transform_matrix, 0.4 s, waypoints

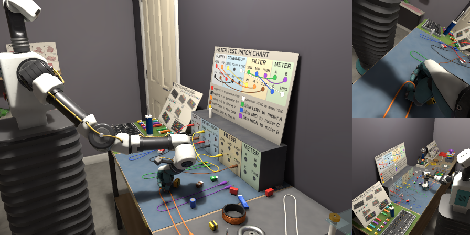R 364 -441 -5, -25 3 -97, 13 99 0, 2, tips 17 31 105, 19 53 107, 6 43 74, -10 40 66, -22 40 59. Base. Camera -104 -1295 637, 52 80 -32, 83 -55 -3
matrix: -0.959 0.127 -0.253 0.364 0.122 0.992 0.033 -0.441 0.256 0.001 -0.967 -0.005; gripper: 0.002; thumb: 0.017 0.031 0.105; index: 0.019 0.053 0.107; middle: 0.006 0.043 0.074; ring: -0.010 0.040 0.066; little: -0.022 0.040 0.059
base: 0.000 0.000 0.000

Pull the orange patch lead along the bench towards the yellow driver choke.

matrix: -0.958 0.128 -0.255 0.364 0.123 0.992 0.033 -0.441 0.258 0.000 -0.966 -0.007; gripper: 0.000; thumb: 0.018 0.035 0.105; index: 0.019 0.052 0.106; middle: 0.006 0.043 0.070; ring: -0.010 0.040 0.062; little: -0.022 0.040 0.056
